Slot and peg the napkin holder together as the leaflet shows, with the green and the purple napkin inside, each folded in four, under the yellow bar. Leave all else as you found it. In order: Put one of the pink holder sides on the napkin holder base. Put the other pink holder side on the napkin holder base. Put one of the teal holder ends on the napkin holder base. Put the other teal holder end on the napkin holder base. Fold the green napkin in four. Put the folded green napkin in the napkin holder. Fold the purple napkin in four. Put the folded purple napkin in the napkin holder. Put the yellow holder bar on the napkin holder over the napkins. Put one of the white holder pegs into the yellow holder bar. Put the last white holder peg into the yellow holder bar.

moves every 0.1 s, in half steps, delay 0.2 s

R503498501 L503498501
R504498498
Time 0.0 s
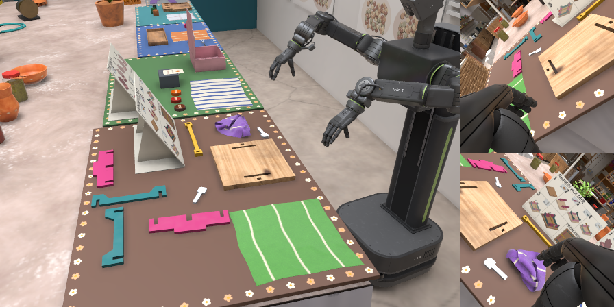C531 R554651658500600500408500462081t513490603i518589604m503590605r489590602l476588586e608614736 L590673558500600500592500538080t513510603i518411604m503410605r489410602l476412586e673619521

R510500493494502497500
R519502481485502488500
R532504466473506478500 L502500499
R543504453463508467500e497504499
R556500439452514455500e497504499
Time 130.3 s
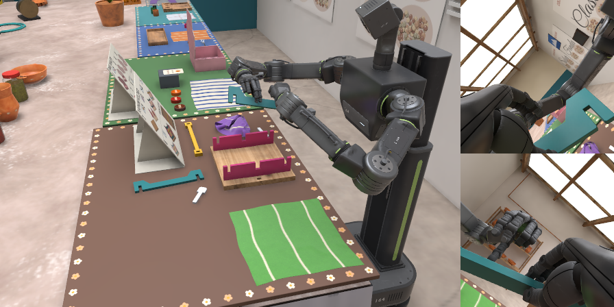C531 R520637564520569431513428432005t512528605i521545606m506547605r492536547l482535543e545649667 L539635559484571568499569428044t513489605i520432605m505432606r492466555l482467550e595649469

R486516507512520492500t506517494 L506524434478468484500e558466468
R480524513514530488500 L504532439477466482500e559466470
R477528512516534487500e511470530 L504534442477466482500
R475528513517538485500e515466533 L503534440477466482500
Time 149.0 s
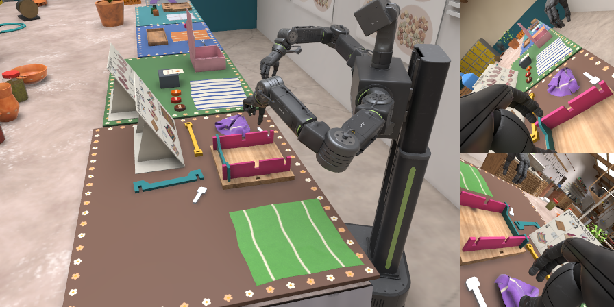C531 R543654665487598488424482437027t513520604i520558606m505559605r492533555l482533550e636626719 L518654573494598516533517407044t513489605i520432605m505432606r492466555l482467550e560636485

B499500420
B499499423
B500499428
B500500433
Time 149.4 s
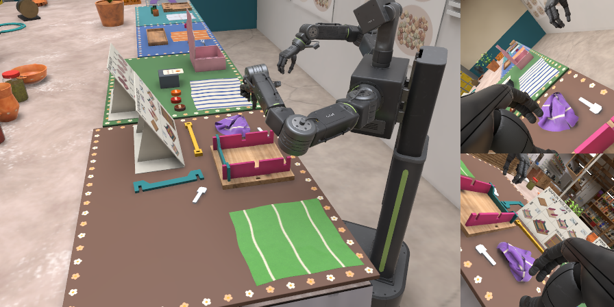C531 R565654687484598492411482457027t513520604i520558606m505559605r492533555l482533550e668626717 L518654604498598517510517402044t513489605i520432605m505432606r492466555l482467550e539636508

B499500438
B499500445
B499500453
B500500462
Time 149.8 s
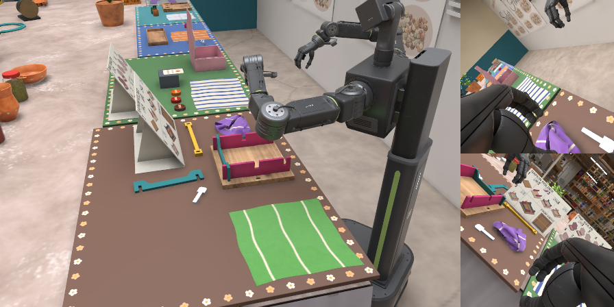C531 R584654699483598495405482473027t513520604i520558606m505559605r492533555l482533550e686626712 L523654626501599517493517402044t513489605i520432605m505432606r492466555l482467550e528636525

B500499470
B500499479
B500500489
hold
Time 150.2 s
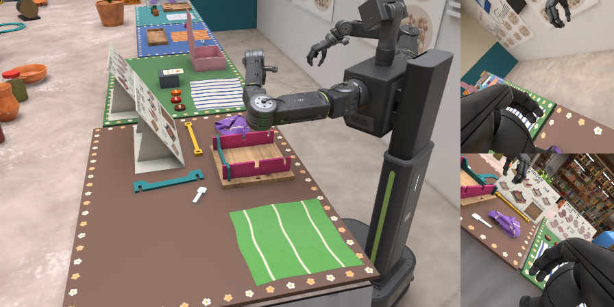C531 R598654705483598497403482485027t513520604i520558606m505559605r492533555l482533550e701626706 L529654640503598517481517403044t513489605i520432605m505432606r492466555l482467550e522636539

hold
hold
hold
hold
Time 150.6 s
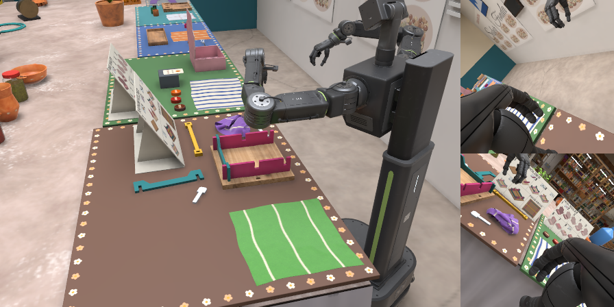C531 R600654706483598497402482487027t513520604i520558606m505559605r492533555l482533550e703626705 L530654642504598517479517404044t513489605i520432605m505432606r492466555l482467550e521636541

L484506477500496500500t500503500i500497500m500497500
L463514454497492499500
L440524428496488500500
L427530412496486500500
L420534402496484500500
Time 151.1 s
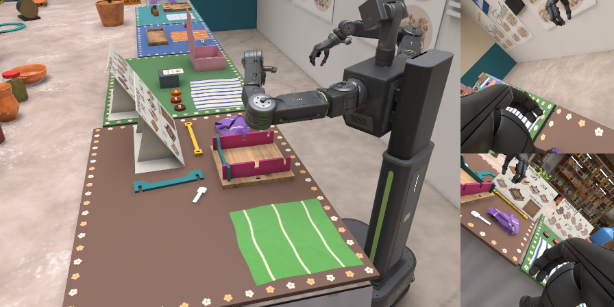C531 R600654706483598497402482487027t513520604i520558606m505559605r492533555l482533550e703626705 L527655639503599517481517403048t513491605i520430605m505430606r492466555l482467550e522637538

L416534399494484501500
L416534399493484499500
L416534399493484499500
L416534399493484499500
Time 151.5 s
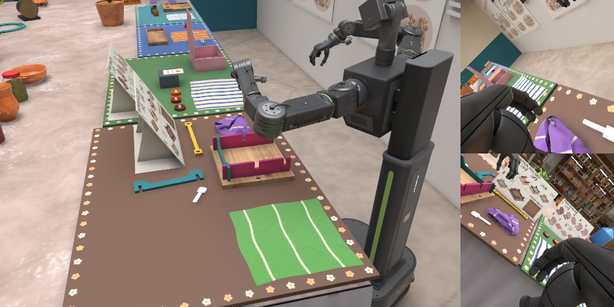C531 R600654706483598497402482487027t513520604i520558606m505559605r492533555l482533550e703626705 L512661621502599514491514401049t513492605i520430605m505430606r492466555l482467550e530637522

L416534399494484501500
L417534401494484501500
L417536401494482501500
L417538401494482501500
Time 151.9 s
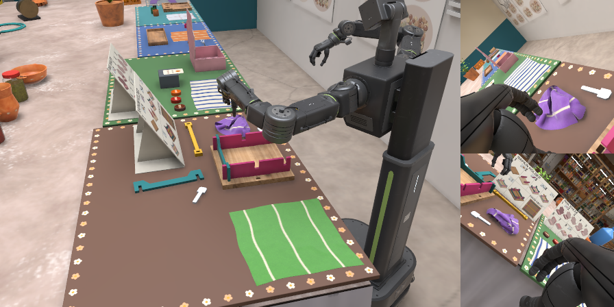C531 R600654706483598497402482487027t513520604i520558606m505559605r492533555l482533550e703626705 L498667605502599511499511401050t513492605i520430605m505430606r492466555l482467550e535636516

L417542401492484502500
L418542403494484501500
L418544403494484501500
L418546403494484501500
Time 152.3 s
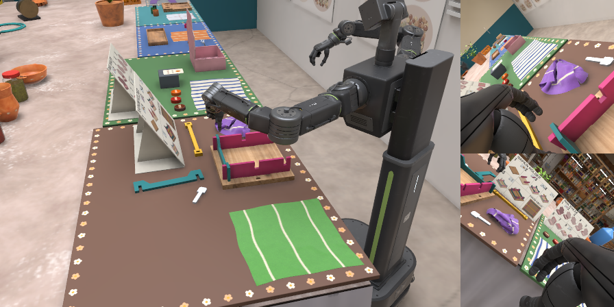C531 R600654706483598497402482487027t513520604i520558606m505559605r492533555l482533550e703626705 L482675586501600508511508401050t513492605i520430605m505430606r492466555l482467550e538635512

L419548405492484502500
L420550406492484502500
L421550408494484501500
L424554411494484501500
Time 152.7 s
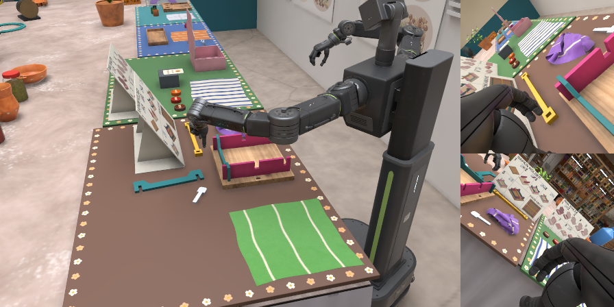C531 R600654706483598497402482487027t513520604i520558606m505559605r492533555l482533550e703626705 L467683569500600505520504402050t513492605i520430605m505430606r492466555l482467550e536637515

L430556417494484501500
L446558436494488501500
L464556456
L480556479496496502500
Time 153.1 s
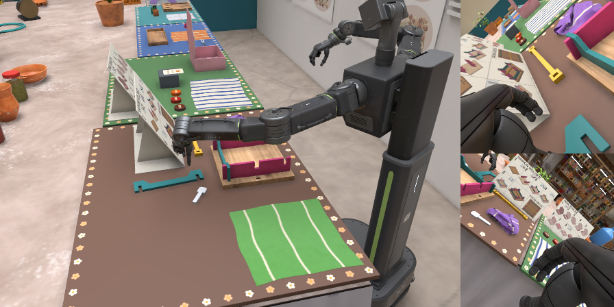C531 R600654706483598497402482487027t513520604i520558606m505559605r492533555l482533550e703626705 L453693553501600502529502404050t513492605i520430605m505430606r492466555l482467550e529641523

L494552492
L499536498
L503518501
hold
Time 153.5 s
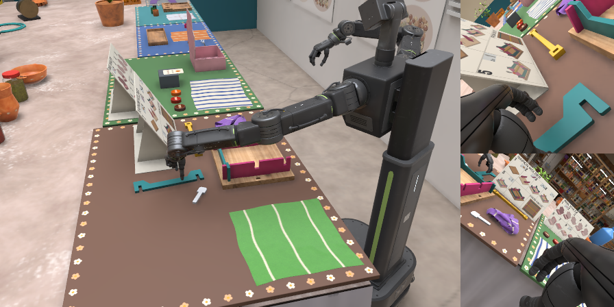C531 R600654706483598497402482487027t513520604i520558606m505559605r492533555l482533550e703626705 L450702549500600501531500405050t513492605i520430605m505430606r492466555l482467550e527646529

hold
hold
hold
hold
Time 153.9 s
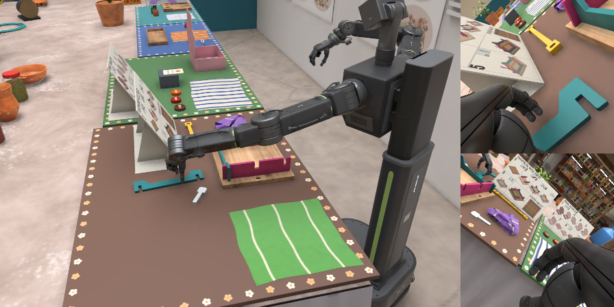C531 R600654706483598497402482487027t513520604i520558606m505559605r492533555l482533550e703626705 L450704549500600500532500405050t513492605i520430605m505430606r492466555l482467550e527646529

hold
L501496502
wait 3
Lt500498500i500503500m500503500
L503502501t500496499i500502500m500502499
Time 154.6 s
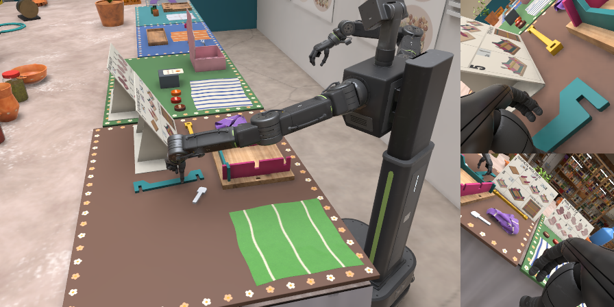C531 R600654706483598497402483487027t513520604i520558606m505559605r492533555l482533550e703626705 L449704549500600500532500405049t513492605i520430605m505430606r492466555l482467550e526646529

L501506502t501487499i500506500m500506499r500500499l500500499
L500510504t500499500i500501500m500502500r500501500l501500500
L500512504t500502500m500500501
L501512502m500498500r500500501l500500501
L502512499
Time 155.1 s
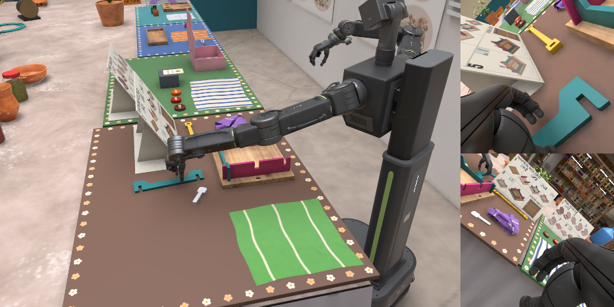C531 R600654706483598497402482487027t513520604i520558606m505559605r492533555l482533550e703626705 L449705550500600500531500405039t513485604i520434605m505434605r492466555l482467549e526647530

L504512498
L503512501
L503512501
L503510501
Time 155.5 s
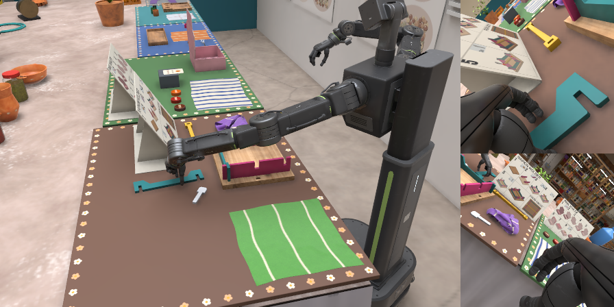C531 R600654706483598497402482487027t513520604i520558606m505559605r492533555l482533550e703626705 L449708550500600500532500405044t513489604i520433605m505432605r492466556l482467550e525648532

L503498501
hold
L502498499
hold
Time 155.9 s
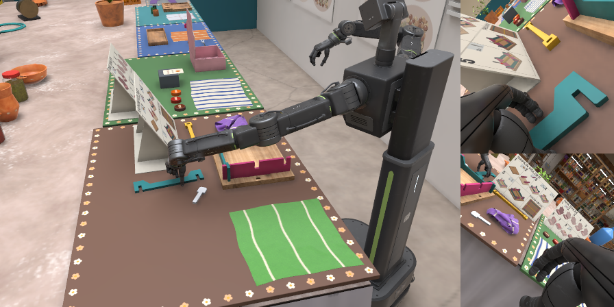C531 R600654706483598497402482487027t513520604i520558606m505559605r492533555l482533550e703626705 L449709550500600500532500405044t512489604i520433605m505432605r492466556l482467550e525649532

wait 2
Lt500499500
Lt500494500i500505500m500504500
hold
Li500505500m500504500
Lt500496500i500505500m500504500
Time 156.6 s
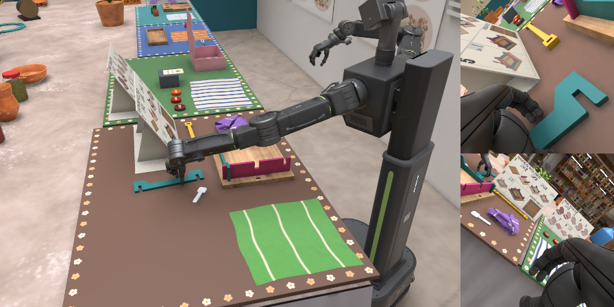C531 R600654706483598497402482487027t513520604i520558606m505559605r492533555l482533550e703626705 L449709550500600500532500405039t513487604i520434605m505434605r492466556l482467550e525649532

Lt500496500i500505500m500504500
Li500505500m500504500
Lt500496500i500505500m500504500
Lt500496500i500505500m500504500
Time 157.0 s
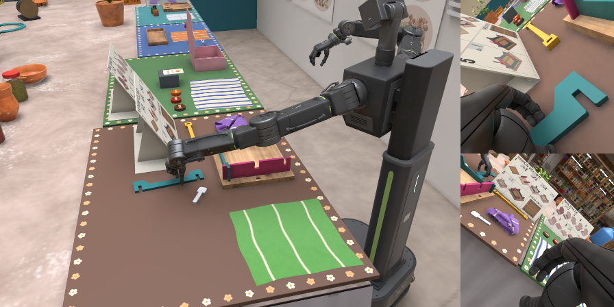C531 R600654706483598497402482487027t513520604i520558606m505559605r492533555l482533550e703626705 L449709550500600500532500405030t513482604i520440605m505439605r492466556l482467550e525648532

Lt500501500i500500499m500504500
Lt500493499i499504499m500502500
Lt501482495i499509497m500506497r500500498l501500498
Lt503472490i498513496m500511495
Lt503472490i499514496m500512495r500500497
Lt503472490l500500498
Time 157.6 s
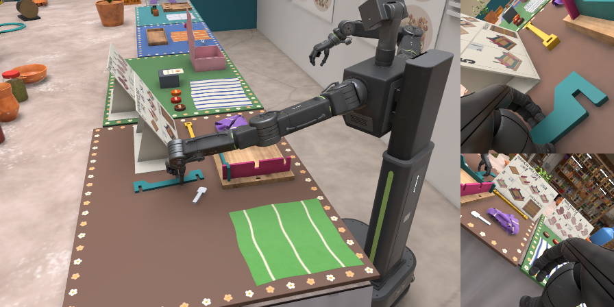C531 R600654706483598497402482487027t513520604i520558606m505559605r492533555l482533550e703626705 L449709550500600500532500405025t513481604i520443605m505443605r492466555l482467549e525648532

Li498515496r500500498
Lr500500498l500500498
Lr500500498l501500498
hold
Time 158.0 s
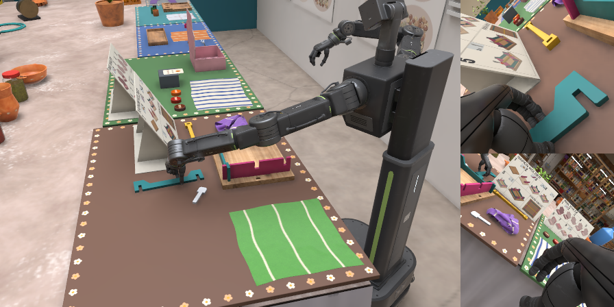C531 R600654706483598497402482487027t513520604i520558606m505559605r492533555l482533550e703626705 L449709550500600500532500405024t513480604i520443605m506443605r492466551l482467546e525649532

Lr500500498l500500498
hold
L502500499
Lr500499498l500499499
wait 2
Rt500498500i500502500m500502500 L504476498
L507450496m499512495r499499499l500499499
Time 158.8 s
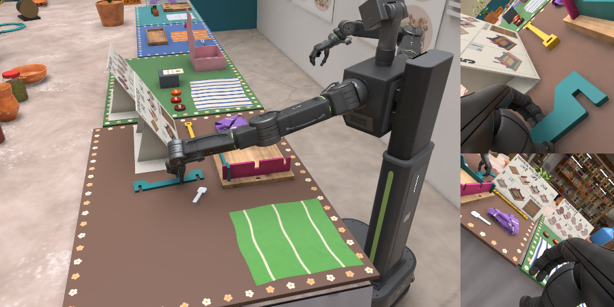C531 R600654706483598497402482487027t513520604i520558606m505559605r492533555l482533550e703626705 L449709550500600500531500405024t513480604i519443605m506443605r492465548l482466544e525649532

L528432490500502500500
L557430479503504501500
L588436470
L609442463504506500500
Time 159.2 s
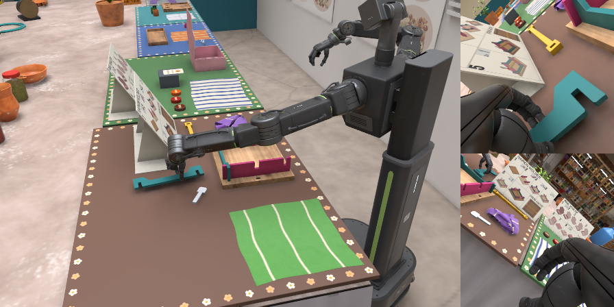C531 R600654706483598497402483487030t513518604i520560606m505561605r492533555l482533550e703626705 L451701549500600500531500405024t513480604i519443605m505443605r491465547l482465543e530642523

L622444466505506497500
L625444471507508496500
L624444487509512495500e595450435
L624444505512516496500e591462446
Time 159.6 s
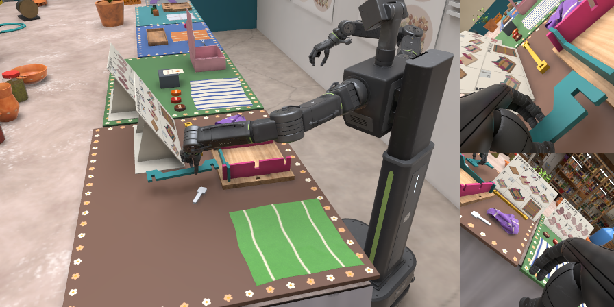C531 R600654706483598497402483487030t513518604i520560606m505561605r492533555l482533550e703626705 L469691543499600502528502404024t512480604i519443605m505442605r491465547l482465543e546629505

L619444533513520495500e578472459
L610448556516522496500e564476471
L597452578518526495500
L586456591520528494500
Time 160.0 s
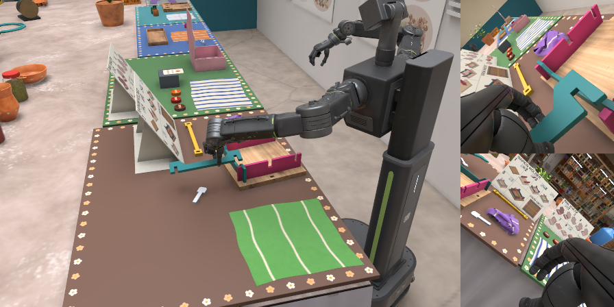C531 R600654706483598497402483486030t513518604i520560606m505561605r492533555l482533550e703626705 L488683544501600506521506402024t512480604i519443605m505443605r491465547l482465543e558624498

L579460601521528493500
L572460604521528493500
L571462607521530496500
L570462608521530496500
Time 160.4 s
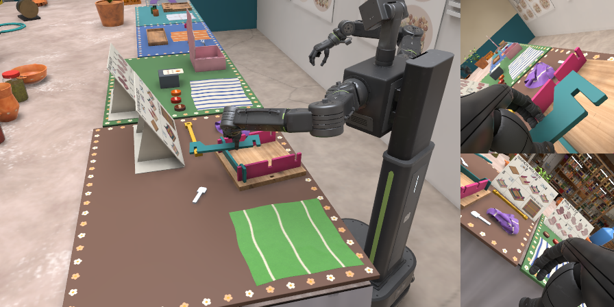C531 R600654706483598497402483487030t513518604i520560606m505561605r492533555l482533550e703626705 L505674561506598517504517402024t512480604i519443605m505443605r491465547l482465543e564622496

L571462610521530496500
L571462610522528495500
L571462610522528495500
R502496499 L570462608521530496500
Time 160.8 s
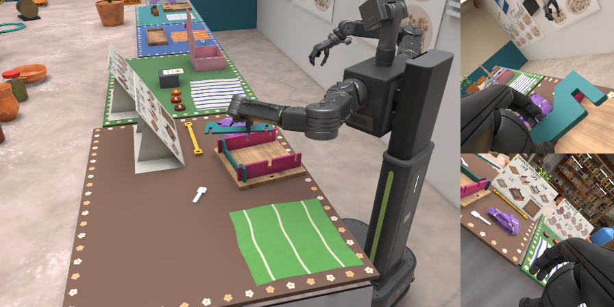C531 R600654706483598497402483487030t513518604i520560606m505561605r492533555l482533550e703626705 L517668581512596527487528405024t512480604i519443605m505443605r491465547l482465543e559625498

R495484496497494506500 L570462608521530496500
R488470495493486513500 L571462610521530496500
R480452492490478521500 L571462610522528495500
R473442491489474526500 L571462610522528495500
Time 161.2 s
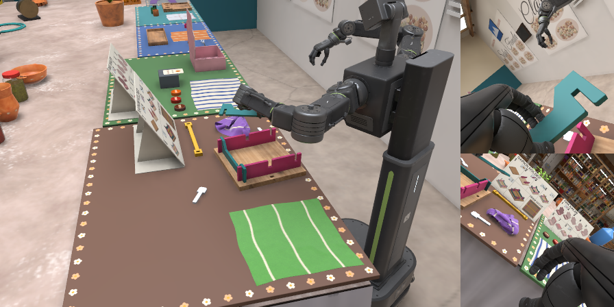C531 R600652706481598496403481485030t513518604i520560606m505561605r492533555l482533550e703626706 L529662600519592535472539412024t512480604i519443605m505443605r491465547l482465543e549630503

R469434489488472529500 L569462611522528495500
R469432489486470530500 L569460611521528496500
R467430488486470530500 L571460610521528496500
R468430490486470530500 L571462610521528496500
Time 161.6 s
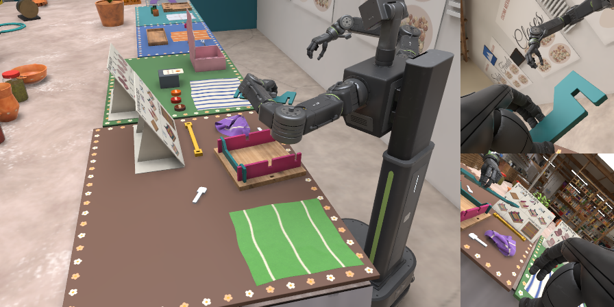C531 R595644704470595487409468474030t513518604i520560606m505561605r492533555l482533550e700626707 L540656617527587540461548422024t512480604i519443605m505443605r491465547l482465543e539634512

R467430488486470530500 L571462610522528495500
R468432487484470531500 L571462610522528495500
R467432488484470531500e435524518 L572462612522528495500
R465438484486470530500e426534518 L572460612521528496500
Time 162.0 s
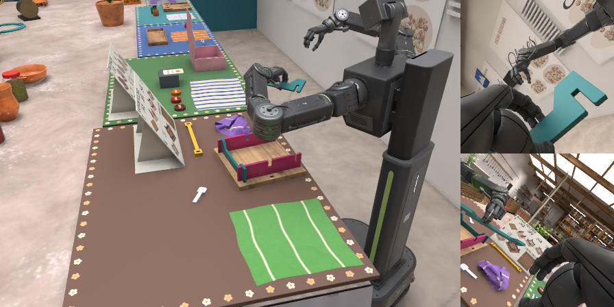C531 R588630702457585471424448460030t513518604i520560606m505561605r492533555l482533550e691627710 L553649638537581545448558437024t513480604i519443605m505443605r491465547l482465543e523642536

R456460476487472527500e422548516 L569462611521528496500
R448486464490478523500e423558513 L566464605521526496500
R450514461492486515500e436556506 L558470589519522497500
R461528464e454550503 L547476568514516497500e501510576
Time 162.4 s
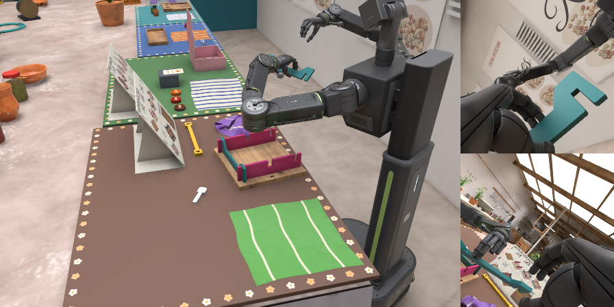C531 R580620698450574456442433453030t513518604i520560606m505561605r492533555l482533550e678634713 L565642658547575546440566454024t513480604i519443605m505443605r491465547l482465543e518647562

R478526475 L530484541509510500500e505506561
Le503502532
hold
L502498499502500499500
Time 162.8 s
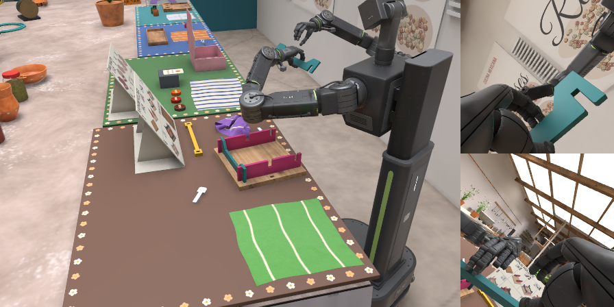C531 R574624693448571452448429452030t513518604i520560606m505561605r492533555l482533550e673641713 L573639669553571547437569465024t513480604i519443605m505443605r491465547l482465543e518647574

hold
hold
L502498499
hold
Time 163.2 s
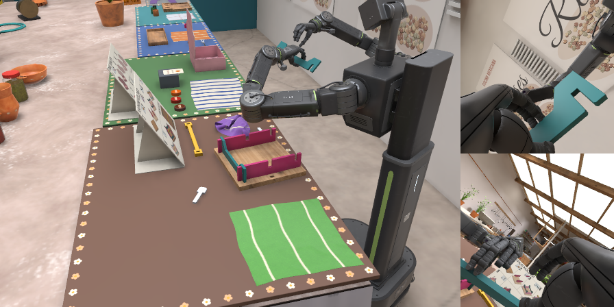C531 R574624693448571452448429453030t513518604i520560606m505561605r492533555l482533550e673641713 L573638669553571547437570466024t513480604i519443605m505443605r491465547l482465543e518648575

R501494497 L502494499
R501484497e497484499 L501484497e501484502
R501468497e497466499 L501468497e500468500
R501450497e498450501 L501450497e500450500
R503438496e496444500 L501438497e500444504
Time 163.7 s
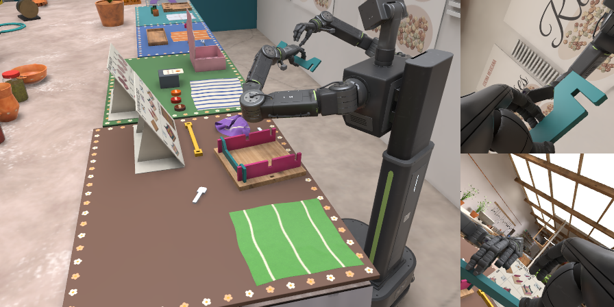C531 R574623693448571452447429453030t513518604i520560606m505561605r492533555l482533550e672640713 L573638669553571547437570466024t513480604i519443605m505443605r491465547l482465543e518647575

R501432497e494442501 L501432497e500442504
R501438497e494444501 L502438499e500446504
R501446497e496450500 L502446499e502450504
R502448499e497450499 L502448499e501450502
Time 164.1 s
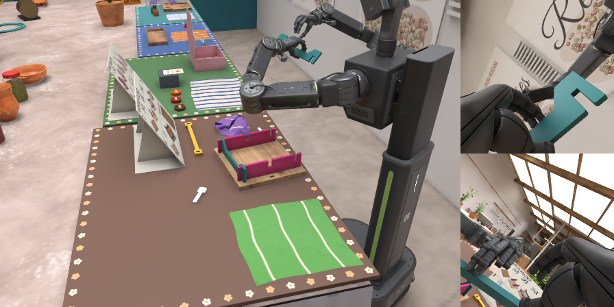C531 R574613693448571452448429453030t513518604i520560606m505561605r492533555l482533550e672631713 L573628669553571547437570466024t513480604i519443605m505443605r491465547l482465543e518638575

R502446499e497448499 L501446497e501448502
R501446497e497446499 L501446497e500448500
R503456496e500452500 L501456497e500452500
R503472496e500466500 L501472497e501468497
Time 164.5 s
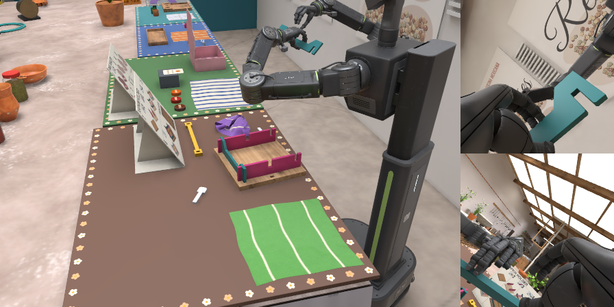C531 R574604693448571452447429453030t513518604i520560606m505561605r492533555l482533550e672621713 L573618669553571547437570466024t513480604i519443605m505443605r491465547l482465543e518628575

hold
hold
hold
hold
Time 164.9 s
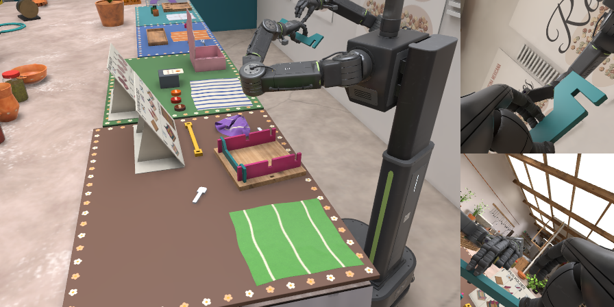C531 R574598693448571452448429453030t513518604i520560606m505561605r492533555l482533550e673615713 L573613669553571547437570466024t513480604i519443605m505443605r491465547l482465543e518622575

R501496497
hold
Li499514495r500499500 B499501503
B495504509
B490507518
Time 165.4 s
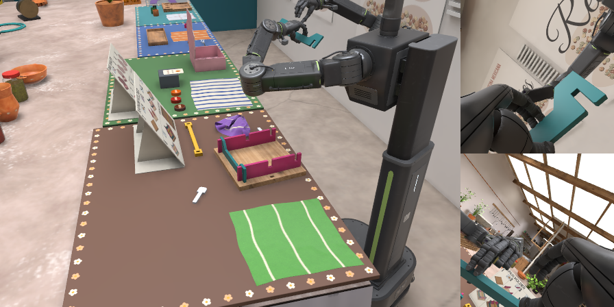C531 R574598693448571452448429453030t513518604i520560606m505561605r492533555l482533550e672615713 L573613669553571547437570466024t513480604i519443605m505443605r491465547l482465543e518622574

B485511528
B480514537
B476518545
B471520553
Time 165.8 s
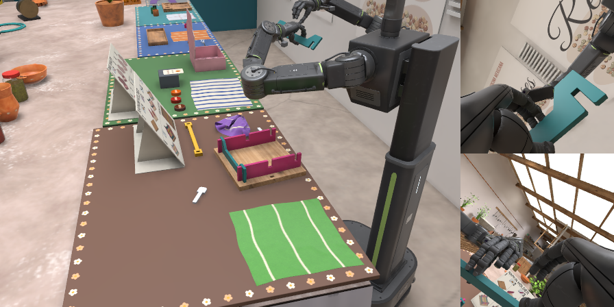C531 R569598686450571449450429450030t513518604i520560606m505561605r492533555l482533550e667615710 L569613662550571549439570463024t513480604i520443605m505443605r491464547l482465543e520622563

B467523560
B464525567
B461526572
B458528576
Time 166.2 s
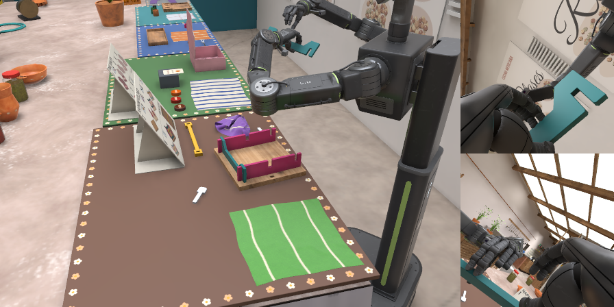C531 R557598658459571443458429443030t513518604i520560606m505561605r492533555l482533550e650615697 L561613635542571557445570454024t513480604i520443605m505443605r491464547l482465543e527622530

B457529579
B456530582
B454530583
B454530582
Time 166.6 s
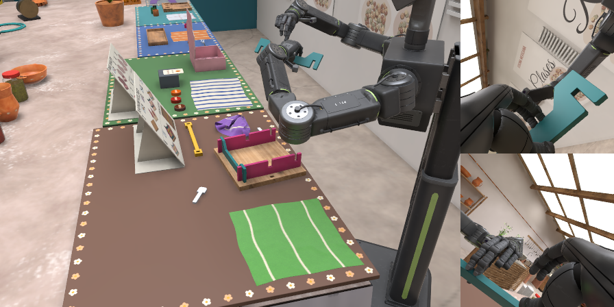C531 R547598610475571434474429434030t513518604i520560606m505561605r492533555l482533550e625615668 L557613588527571566459570442024t513480604i520443605m505443605r491464547l482465543e554622473

B455530581
B457529580
B459528576
L502498504 B461526571
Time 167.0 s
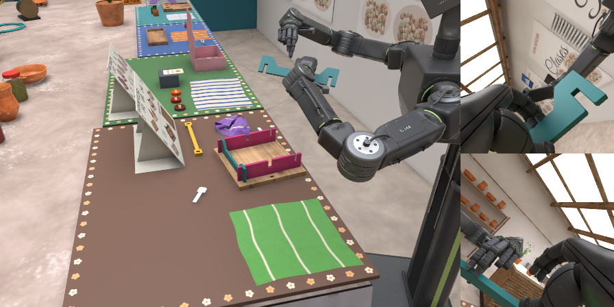C531 R550598562491571430491429430030t513518604i520560606m505561605r492533555l482533550e611615638 L564613544510571570474570433024t513480604i520443605m505443605r491464547l482465543e589622432

B464524566
B467522560
B471520553
B476517545
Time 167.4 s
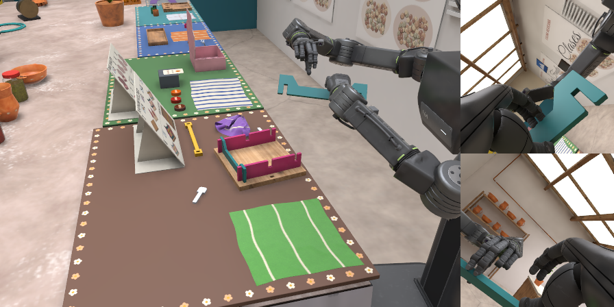C531 R559598528504571430504429429030t513518604i520560606m505561605r492533555l482533550e606615618 L577613512497570571487570430024t513480604i520443605m505443605r491464547l482465543e616622411

B481514537
B485511528
B490508519
B495504509
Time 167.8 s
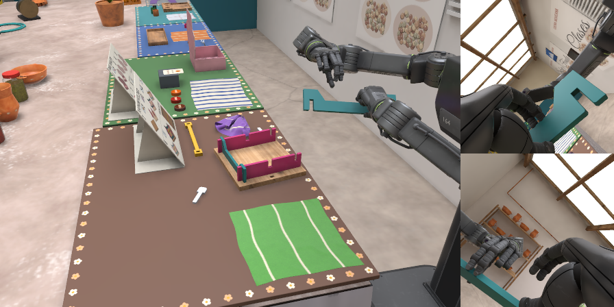C531 R571598502515571431514429431030t513518604i520560606m505561605r492533555l482533550e604615597 L591612489486570570498570429024t513480604i520443605m505443605r491464547l482465543e646622394

hold
hold
hold
hold
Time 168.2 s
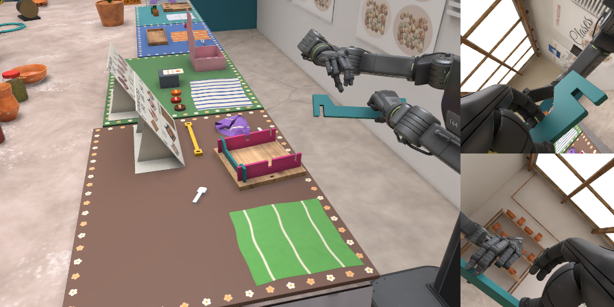C531 R573598498517571431516429431030t513518604i520560606m505561605r492533555l482533550e604615594 L594612486485571569499570429024t513480604i520443605m505443605r491464547l482465543e650622392

Lt504473490i499513496
hold
hold
hold
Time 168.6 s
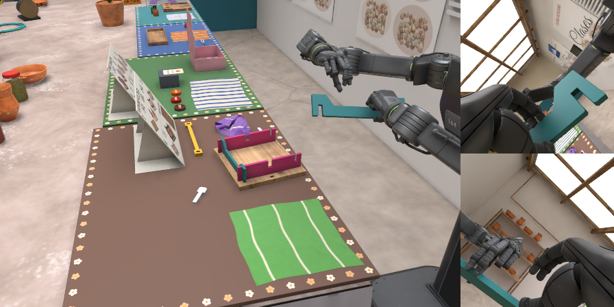C531 R573598498516571431516429431030t513518604i520560606m505561605r492533555l482533550e604615595 L594612486485571569499570428024t513480604i520443605m505443605r491464547l482465543e650622392

R507516487501502497500t500501500i500498499m500499499
R514532475500502496500t500506499i500496499m500497499e496532488
R517544464500502496500t500502500i500499500m500498500
R516544462t500504500i500499500
